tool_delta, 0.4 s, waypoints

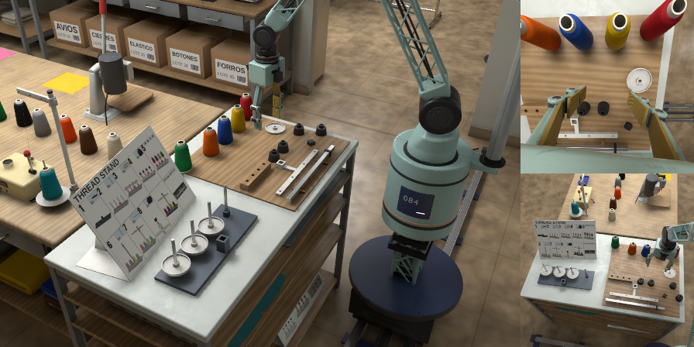R 24 1035 1810, 1 100 -3, 62 2 79, 106. Camera 1155, 0 58 81, 100 0 0

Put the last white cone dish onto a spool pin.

R531588517497502485500
